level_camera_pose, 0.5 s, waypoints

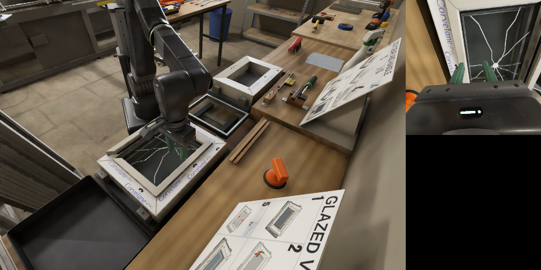R -62 484 391, -1 100 0, -78 -1 62, 42. Base. Camera 1458, 3 72 69, 100 -4 0
R484621348499600500422499562042 B500500500

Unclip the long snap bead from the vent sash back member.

R491630343500600500422500562042
